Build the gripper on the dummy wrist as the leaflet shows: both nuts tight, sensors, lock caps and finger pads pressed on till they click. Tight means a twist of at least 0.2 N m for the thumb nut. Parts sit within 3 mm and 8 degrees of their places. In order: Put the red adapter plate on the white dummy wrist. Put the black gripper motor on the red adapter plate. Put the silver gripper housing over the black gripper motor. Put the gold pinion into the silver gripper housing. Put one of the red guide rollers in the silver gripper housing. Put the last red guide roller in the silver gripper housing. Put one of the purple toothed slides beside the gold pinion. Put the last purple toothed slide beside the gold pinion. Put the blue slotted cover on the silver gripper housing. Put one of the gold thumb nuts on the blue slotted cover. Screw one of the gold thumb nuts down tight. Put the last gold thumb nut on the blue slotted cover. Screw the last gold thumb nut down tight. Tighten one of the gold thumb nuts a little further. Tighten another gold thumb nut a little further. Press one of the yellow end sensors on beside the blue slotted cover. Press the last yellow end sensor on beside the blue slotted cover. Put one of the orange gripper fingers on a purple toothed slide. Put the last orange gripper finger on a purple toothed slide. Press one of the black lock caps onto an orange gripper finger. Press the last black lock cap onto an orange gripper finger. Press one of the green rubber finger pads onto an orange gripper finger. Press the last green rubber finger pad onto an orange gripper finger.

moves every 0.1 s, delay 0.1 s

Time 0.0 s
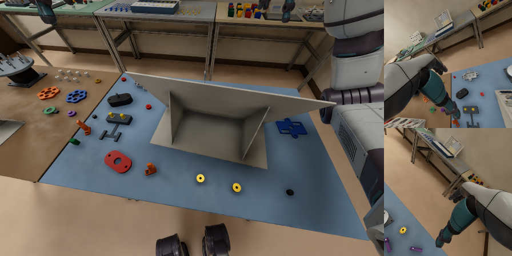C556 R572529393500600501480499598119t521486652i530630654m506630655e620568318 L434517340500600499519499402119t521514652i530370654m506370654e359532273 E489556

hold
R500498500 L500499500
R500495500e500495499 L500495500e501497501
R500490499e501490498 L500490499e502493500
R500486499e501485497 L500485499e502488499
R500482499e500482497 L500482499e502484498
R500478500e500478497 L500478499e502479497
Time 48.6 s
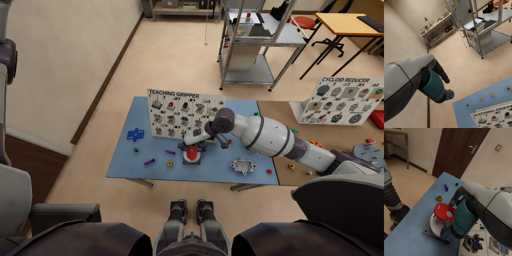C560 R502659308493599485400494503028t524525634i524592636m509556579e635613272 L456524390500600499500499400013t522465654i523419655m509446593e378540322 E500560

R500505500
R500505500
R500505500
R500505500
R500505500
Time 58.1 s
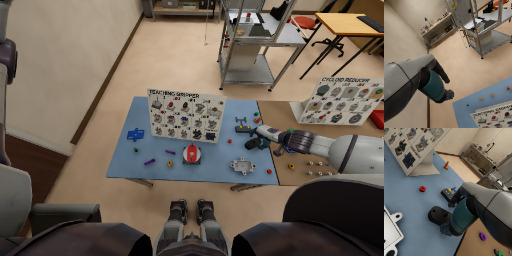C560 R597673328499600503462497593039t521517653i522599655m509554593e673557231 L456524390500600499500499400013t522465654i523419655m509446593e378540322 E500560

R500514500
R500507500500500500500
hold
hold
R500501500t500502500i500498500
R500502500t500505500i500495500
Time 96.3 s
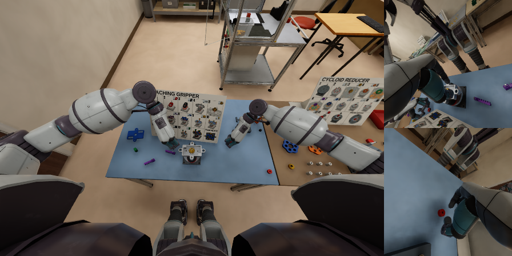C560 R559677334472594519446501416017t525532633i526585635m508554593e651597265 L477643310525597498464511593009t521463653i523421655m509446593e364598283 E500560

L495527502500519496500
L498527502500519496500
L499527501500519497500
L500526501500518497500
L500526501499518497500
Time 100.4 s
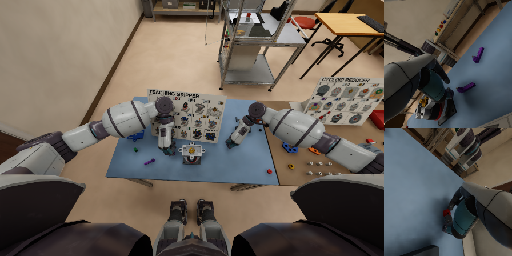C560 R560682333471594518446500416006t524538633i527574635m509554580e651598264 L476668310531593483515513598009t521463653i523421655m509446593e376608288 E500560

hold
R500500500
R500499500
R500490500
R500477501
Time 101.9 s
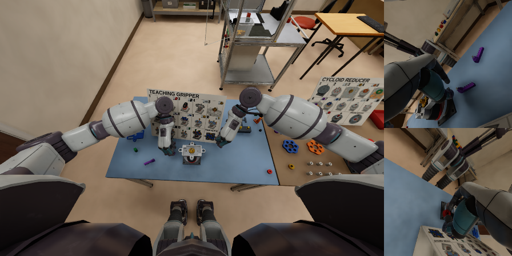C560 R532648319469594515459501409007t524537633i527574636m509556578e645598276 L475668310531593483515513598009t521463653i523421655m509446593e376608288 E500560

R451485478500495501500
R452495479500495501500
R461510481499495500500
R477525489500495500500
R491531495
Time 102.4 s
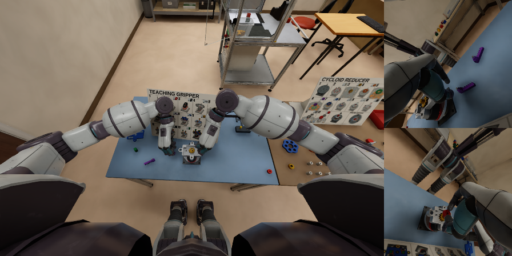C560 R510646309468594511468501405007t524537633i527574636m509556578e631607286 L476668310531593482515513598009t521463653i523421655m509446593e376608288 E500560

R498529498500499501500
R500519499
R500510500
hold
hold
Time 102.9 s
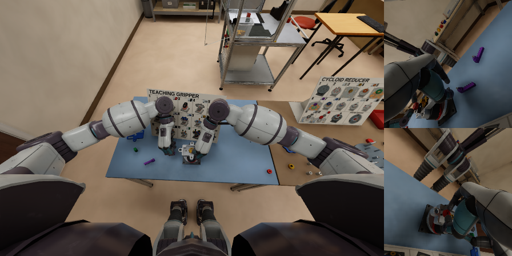C560 R508657309467594511469501405007t524537633i527574636m509556578e630611283 L476668310531593483515513598009t521463653i523421655m509446593e376608288 E500560

hold
L500500500
hold
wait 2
R500501499501500499500
R500502499
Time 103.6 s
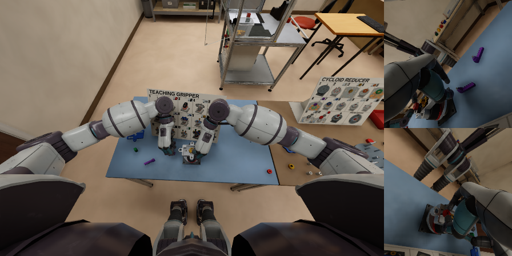C560 R508657308468594512469502405007t524537633i527574636m509556578e630611283 L475668310531593483515513598009t521463653i523421655m509446593e376608288 E500560

R500503499501500499500
R500503500
R500503500
R500503500
hold
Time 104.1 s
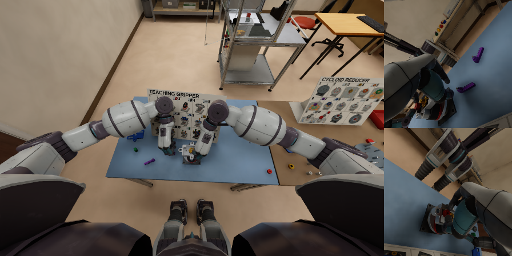C560 R508658308469594512469502405007t524537633i527574636m509556578e630611283 L475668310531593483515513598009t521463653i523421655m509446593e376608288 E500560

R500502500t502505499
R500503500
R500505500
R500504500
R500503500
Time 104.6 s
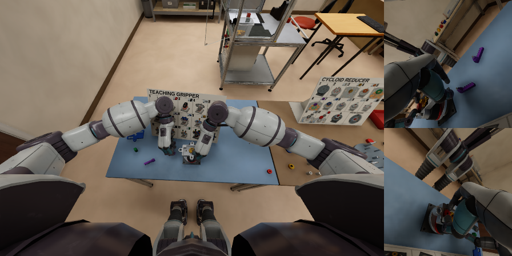C560 R508660308469594512469502405007t525537634i527573636m509556578e629611283 L475668310531593483515513598009t521463653i523421655m509446593e376608288 E500560

hold
R501502500
R500500500
hold
hold
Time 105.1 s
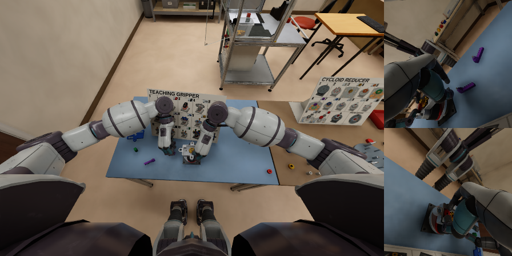C560 R508660308469594512469502405007t525537634i527573636m509556578e629611283 L475668310531593483515513598009t521463653i523421655m509446593e376608288 E500560

hold
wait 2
R501500500t500504498i500497498 L500486500
Rt500501500i500499500 L499471500500499500500
Rt500499500i500501500 L496463500501494501500
R500499500 L491465498501489502500
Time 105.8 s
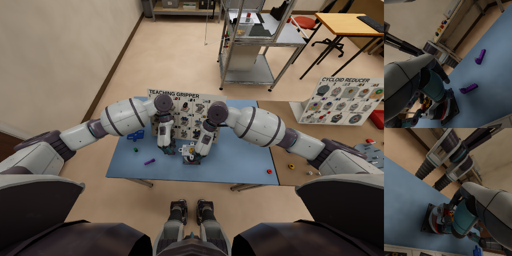C561 R508660308469594512469502405007t525537634i527574636m509556578e629611283 L475658310531594484511513599009t521463653i523421655m509446593e373604288 E500560

R500497500t500498500i500501500 L486469498501484503500
R500493500t500498500i500502500 L481474498501482503500
R500487500t500497500i499505500m500499504 L477480499500481503500
R500481500t500498499i499506499m500498508 L473484499500481503500
R500476500t500500499m500498509 L471488499500481504500
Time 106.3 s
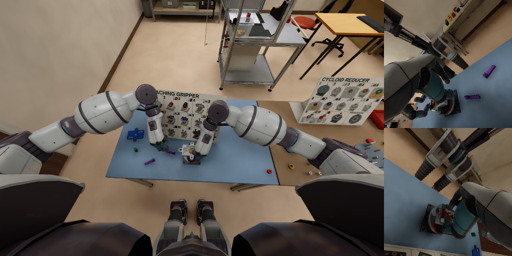C560 R508656308469594512469502405011t525535634i526578636m509555581e630610284 L467646310528596494483511598009t521463653i523421655m509446593e359595278 E500560

R499475500t500502500i500502500m500500509 L470491499500481504500
R499483500t499502500m500501506 L470492499500481503500e470471470
Rm500501504 L470492499499481503500e471469470
Ri500499500m500500502 L470492500499481503500
L470493500499481503500
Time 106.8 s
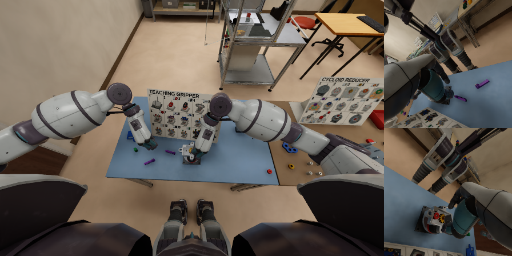C560 R508648308469594512469502405011t524536633i526581636m509554592e630608286 L450641310521598504448508585009t521463653i523421655m509446593e345580263 E500560

Rm500500501 L470492500499481504500
L470492500499482504500
L470492500499482503500
L470492500498481503500
L470493500498481503500
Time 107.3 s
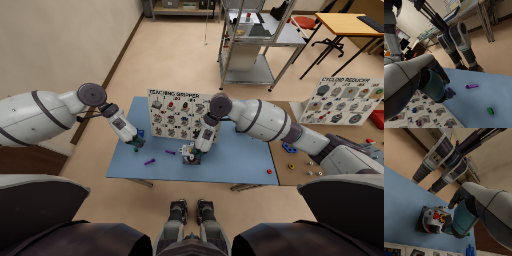C560 R508648308469594512469502405010t524536633i526580636m509554593e630608286 L435637310513599507425506565009t521463653i523421655m509446593e335563248 E500560

L470493500498481503500
L470492500498481503500
L470492501497481503500
L470492501497481502500
L470493500497481502500
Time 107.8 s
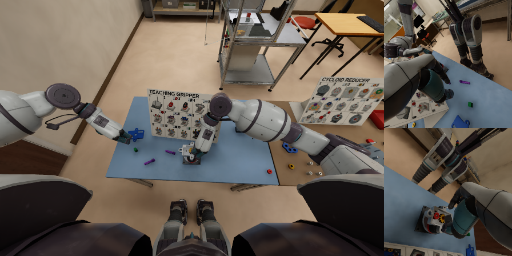C560 R508648308469594512469502405010t524536633i526580636m509554593e630608286 L419634310505600505407503536009t521463653i523421655m509446593e330544236 E500560

L470492501497482502500
L470493501497482502500
L473494501497483502500
L478495500498486501500
L487496501499492500500
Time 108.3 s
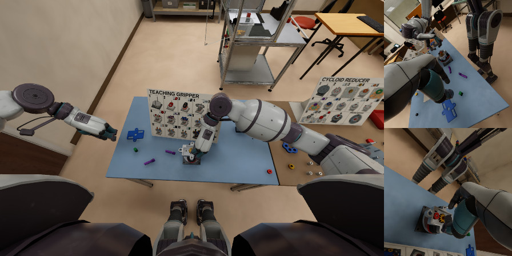C560 R508648308469594512469502405010t524536633i526580636m509554593e630608286 L404630311500600500400500503009t521463653i523421655m509446593e330527227 E500560

hold
hold
hold
R514501497499497499500t500496500i499504500
R529504494499493497500t500495500i499505500
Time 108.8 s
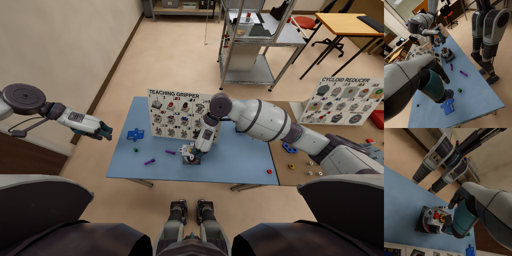C561 R510648308469594511471502404011t524536633i526581636m509554593e631607285 L402629311500600500400500500009t521463653i523421655m509446593e330526226 E500560

R544506491499491496500
R551507489499489495500 L501500499
R554508488498488495500
R554508489498488495500
R555508488498488494500
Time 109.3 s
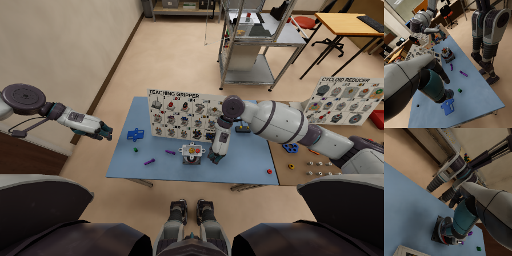C560 R532651303474596505487502401017t524532633i525585636m509554593e645598277 L402629311500600500400500500009t521463653i523421655m509446593e330526227 E500560

R555508488499488494500
R555508488499488494500
R555508488500488494500
R555508487500488494500
R555508487500488494500
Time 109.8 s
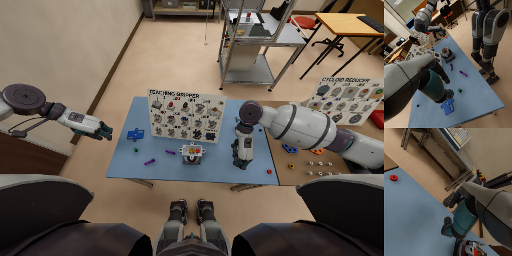C560 R564656296483598500510502401017t524532633i525585636m509554593e658585265 L402629311500600500400500500009t521463653i523421655m509446593e330526227 E500560

R555508487500487493500
R555508488501487493500
R555508488501488494500
R555509487501488494500
R552514487501488494500
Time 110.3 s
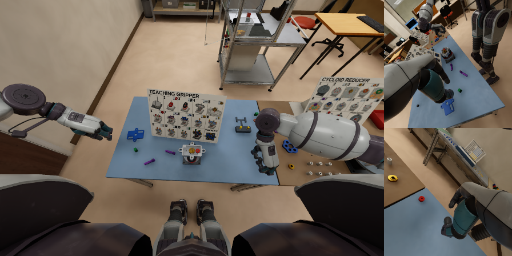C560 R593660289492600498532501405017t524532633i525585636m509554593e667571253 L402629311500600500400500500009t521463653i523421655m509446593e330526227 E500560

R547520489501488494500
R534528492501490495500
R521532495502492496500
R508531498502495497500
R502525499e495511506
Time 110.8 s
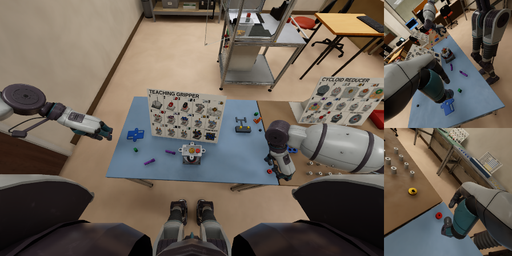C560 R608672286499600499546500411017t524532633i525585636m509554593e668570248 L402629311500600500400500500009t521463653i523421655m509446593e330526227 E500560

R500515500
hold
hold
hold
hold
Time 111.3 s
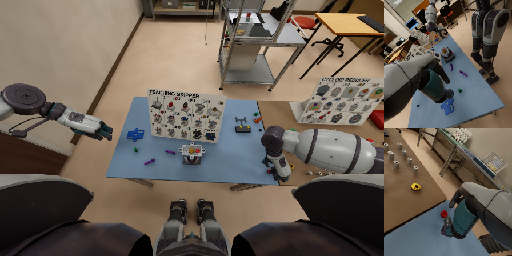C560 R608678286500600500546500411017t524532633i525585636m509554593e668571249 L402629311500600500400500500009t521463653i523421655m509446593e330526227 E500560

R502506499
R505512498
R504515498
R501512500
R500507500
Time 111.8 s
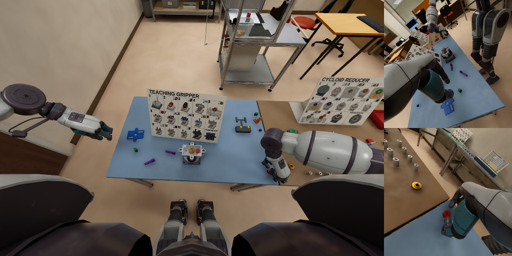C560 R610683285500600500546500411017t524532633i525585636m509554593e667573249 L402629311500600500400500500009t521463653i523421655m509446593e330526227 E500560

hold
hold
hold
Rt500504500i500496500
R501501501499500500500t500505500i501494500
hold
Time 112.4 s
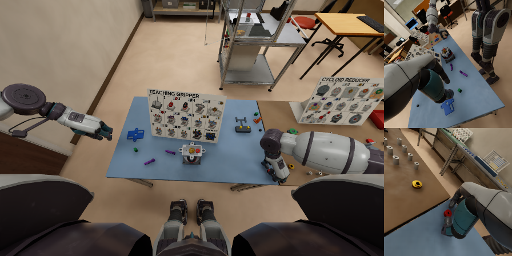C560 R610683285500600500546500411013t524535633i526582636m509554593e667573249 L402629311500600500400500500009t521463653i523421655m509446593e330526227 E500560

Ri501494500
Rt500501500i500495500
Rt500501500i500495500
Rt500498500i500499500
Rt500500499i500498499m500500499
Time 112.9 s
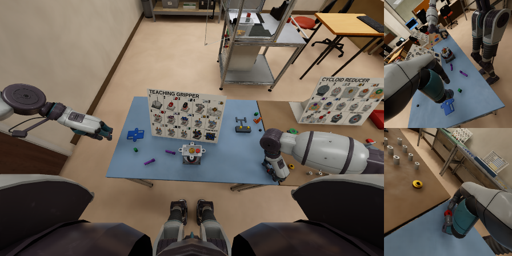C560 R610684286500600499546499411009t524536634i526576636m509554593e667573249 L402629311500600500400500500009t521463653i523421655m509446593e330526227 E500560

Rt501502498i501497498m500500496
hold
Rt501504499i501496499m500500496
Rm500500496
R500499500t500504499m500500496
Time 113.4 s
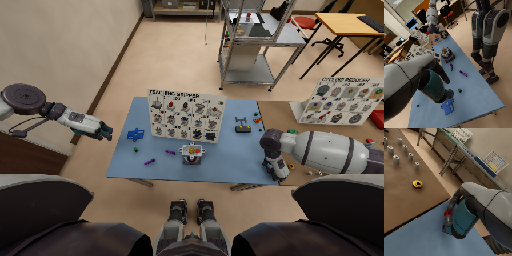C560 R610683285500600499546499411007t524537633i527575636m509555587e667573249 L402629311500600500400500500009t521463653i523421655m509446593e330526227 E500560

R500495500i500495498m500500496
R500483500t500505499m500500496
R499470501
R493459506i501495498m500500496
R485454511
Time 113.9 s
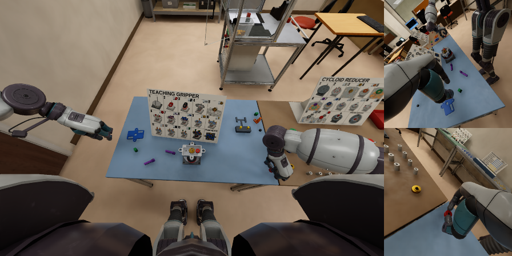C560 R608670287500600500546500411007t524537634i527574636m509555581e669568248 L402629311500600500400500500009t521463653i523421655m509446593e330526227 E500560

R474456519
R466462525m500501498
R461468529
R459471530
R459473529
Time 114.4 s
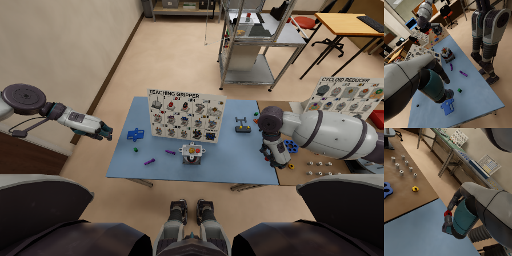C561 R590651299500600500546500411008t524537634i527574636m509556578e664575260 L402629311500600500400500500009t521463653i523421655m509446593e330526227 E500560

R460474528e479512544
R460474529e479499551
R458473531e477490556
R457473530e474489555
R457472530e472487553
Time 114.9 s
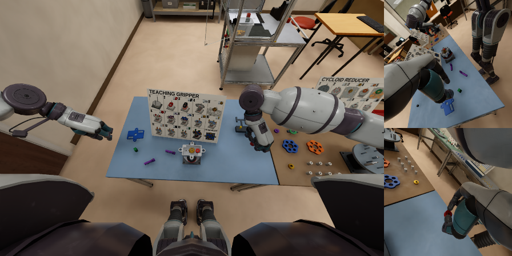C561 R569638314501600499546499411008t524537634i527574636m509556578e652575286 L402629311500600500400500500009t521463653i523421655m509446593e330526227 E500560

R454476525500504501500e471482551
R450481520500510501500e470475550
R447490511500514501500e470472546
R445498503500516501500e469474541
R444507494500517501500e470488532
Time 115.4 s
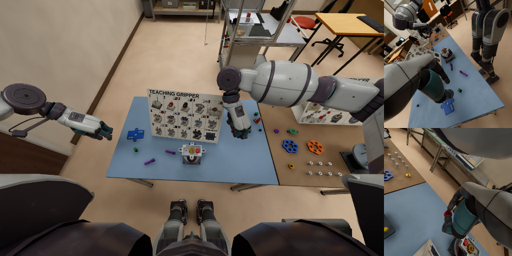C561 R543632321501600500528500404008t524537634i527574636m509556578e635564311 L402629311500600500400500500009t521463653i523421655m509446593e330526227 E500560

R444510490500518501500e471505524
R445514487500518501500e472517518
R445515486500518502500e472522515
R445514486501518502500e472527510
R444514486501518502500e472531507
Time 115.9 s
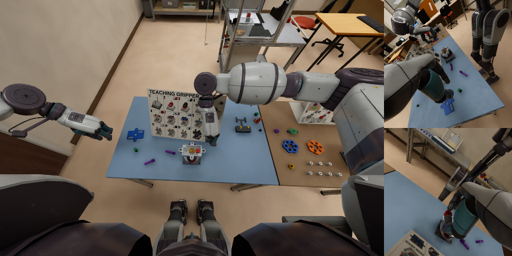C561 R514638314501600500497500400008t524537634i527574636m509556578e619570321 L402629311500600500400500500009t521463653i523421655m509446593e330526227 E500560

R446517487500517502500e472529506
R449521488500517502500
R461527490500515502500
R473532493501513502500
R487532496501509502500
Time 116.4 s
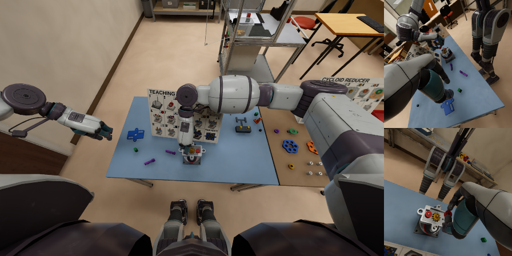C560 R494650309501600500471500404008t524537634i527574636m509556578e607583323 L402629311500600500400500500009t521463653i523421655m509446593e330526227 E500560

R496527498
R500517499
hold
hold
hold
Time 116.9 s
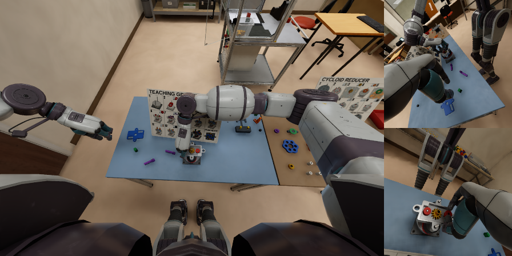C560 R494656309499600501469500405008t524537634i527574636m509556578e606588321 L402629311500600500400500500009t521463653i523421655m509446593e330526227 E500560

hold
hold
R500501500500500499500
R499503499500500497500
R499505498500500496500
R499505497499500496500
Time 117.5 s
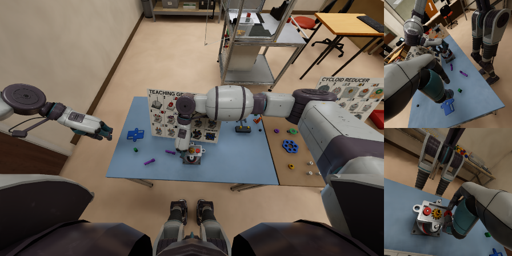C560 R494658309503600500469501405008t524537634i527574636m509556578e605588322 L402629311500600500400500500009t521463653i523421655m509446593e330526227 E500560

R499504498499500497500
R499503499
R500503500e499498502
R500503500
hold
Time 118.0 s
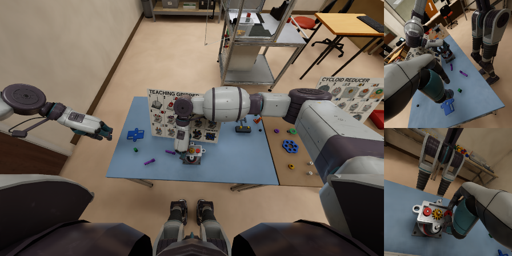C560 R493659308505600500469501405008t524537634i527574636m509556578e603588323 L402629311500600500400500500009t521463653i523421655m509446593e330526227 E500560

R500502500
R500504500
R500505500
R500504500
hold
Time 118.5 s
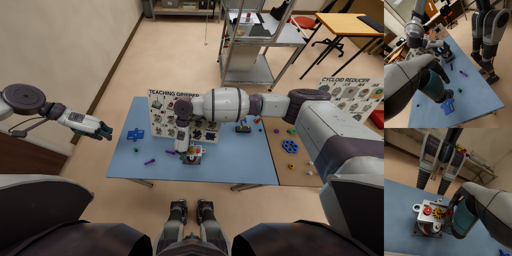C560 R493661308505600500469501405007t524537633i527574636m509556578e603589322 L402629311500600500400500500009t521463653i523421655m509446593e330526227 E500560

R500500500
hold
hold
hold
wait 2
Rt501504498i501496498 L510508498500496499500t500502500i500499500
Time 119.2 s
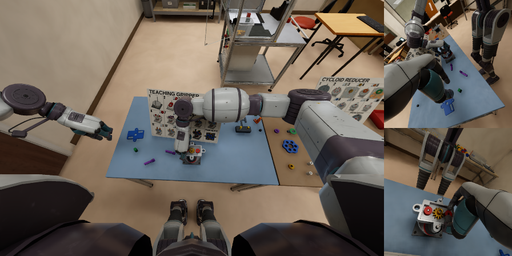C560 R493661308505600500469501405008t524537634i527574636m509556578e603589322 L402629311500600500400500500009t521463653i523421655m509446593e330526227 E500560

Rt500502499i500498499 L520517495500492499500i500498500
R500499500t500499500i500501500 L530525492500488498500
L535528491500486498500
R500497500t500499500 L539530491500485498500
R500494500t500498500i500504500m500499503 L539532490501484498500
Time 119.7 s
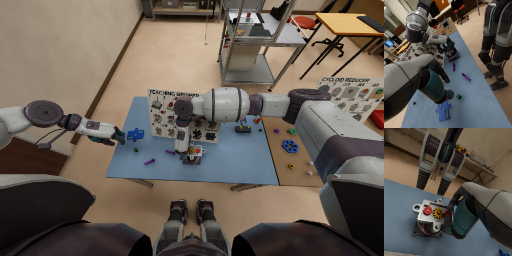C560 R493660308505600500469501405009t524536633i527575636m509556578e603589323 L417641307503600499402502480012t521465653i523419655m509446593e330532230 E500560

R500487501i499505500m500499507 L539531491501484498500
R500482500t500501500m500501508 L538530491501485498500
R504479500m500500508 L535527491502486498500
R510479500500501500500m500500507 L531525492502487498500
R519479501500504500500m500499506 L529524493502489498500
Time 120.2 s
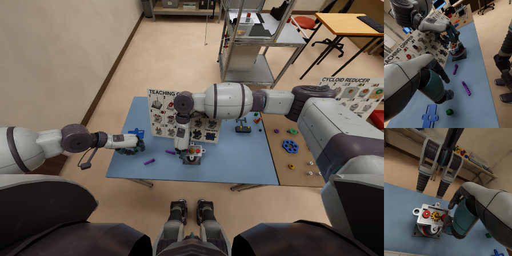C561 R495651308505600500469502405011t524536633i526580636m509555589e606585323 L435656303505600502411506456012t521465653i523419655m509446593e330547233 E500560

R535482501500510500500 L526524494501490498500
R549485501500516501500e560482469 L521524495501492498500
R557488501500519501500e568480459 L514521497501495499500
R558489501500520501500e566479453 L507517498
R557491501499519501500e562479449
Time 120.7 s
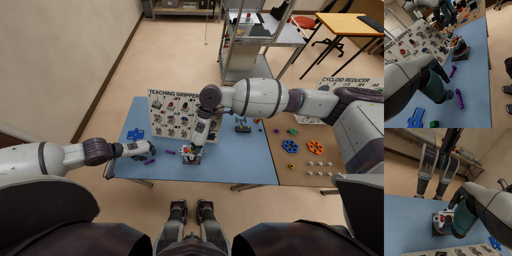C560 R521643309503600499442501419010t524536633i526580636m509554593e634576307 L444668301508600503416508446012t521465653i523419655m509446593e332561234 E500560

R556491501500519501500 L500503500
R556491501500519500500
R557491501500519500500
R557491501500519500500
R557491501500519500500
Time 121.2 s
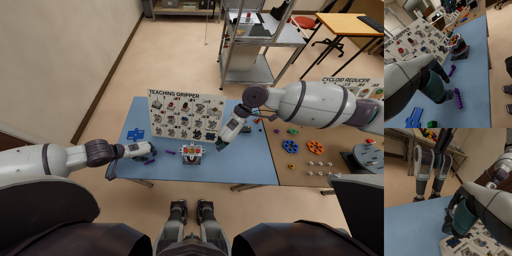C560 R551638310502600499418501443010t524536633i526580636m509554593e660563277 L444668301508600503416508446012t521465653i523419655m509446593e333562234 E500560

R557490501500519501500
R557490502500520501500
R557491502500520500500
R556491501501519500500
R555491501501518500500
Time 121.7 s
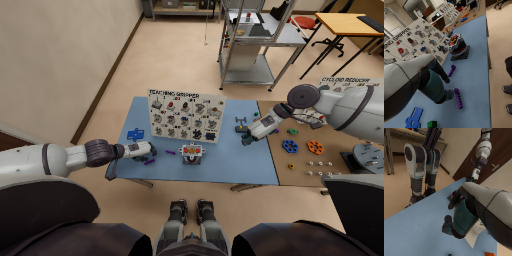C560 R580633310500600499403500474010t524536633i526580636m509554593e673546245 L444668301508600503416508446012t521465653i523419655m509446593e333562234 E500560

R552491501501517500500
R547493501500516500500
R539494501500513500500
R530495501500510499500
R521497501500507499500
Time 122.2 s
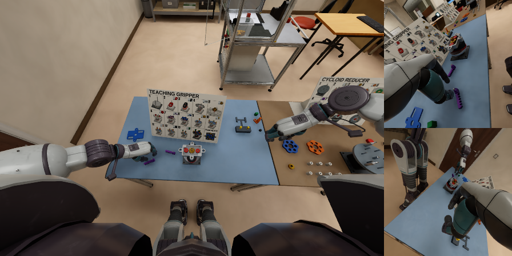C560 R599630311500600500400500496010t524536633i526580636m509554593e675534226 L444668301508600503416508446012t521465653i523419655m509446593e333562234 E500560

R511499501e500499491
R503500500500501500500
hold
hold
hold
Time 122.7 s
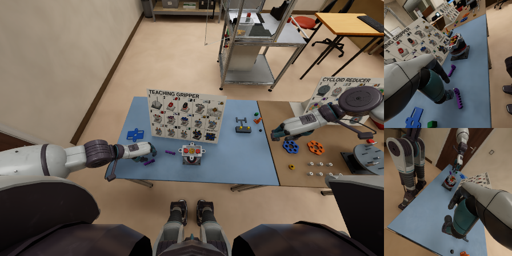C560 R602629310500600500400500500010t524536633i526580636m509554593e675533223 L444668300508600503416508446012t521465653i523419655m509446593e333561234 E500560

L501507498
L503513497
L503517497
L501517499500501501500
L500515500
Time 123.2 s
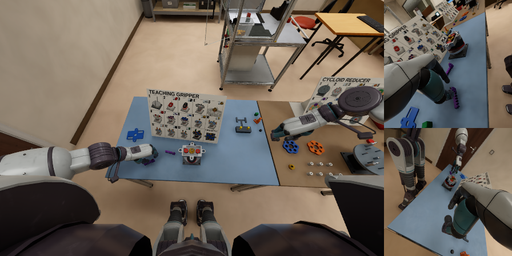C560 R602629310500600500400500500010t524536633i526580636m509554593e675533223 L445675299507600503416508447012t521465653i523419655m509446593e334566234 E500560

L500511500
hold
L500502500
hold
hold
Rt500500501i500502502
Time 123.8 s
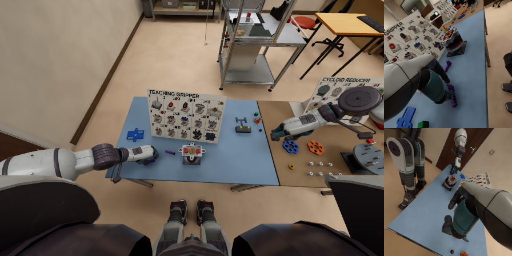C560 R602629310500600500400500500010t524536633i526580636m509554593e675533223 L445676299507600503416507447012t521465653i523419655m509446593e334568234 E500560

Rt501493509i498511512 Lt500500501
Rt501475519i496530518
Rt501463518i496541513
Rt498463509i498534504 Lt500501500
Rt498475501i500516500
Rt497488499i500507499
